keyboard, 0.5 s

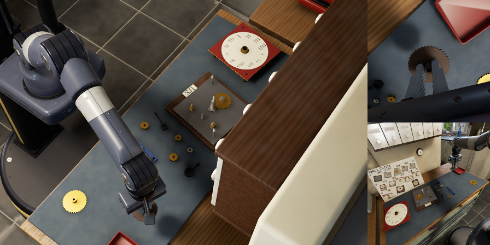R -85 1351 516, 0 100 1, -85 0 -53, 13. Base. Camera 1478, 1 87 50, 100 -1 0

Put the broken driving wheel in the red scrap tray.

> a53 f34 s105 e5 x5
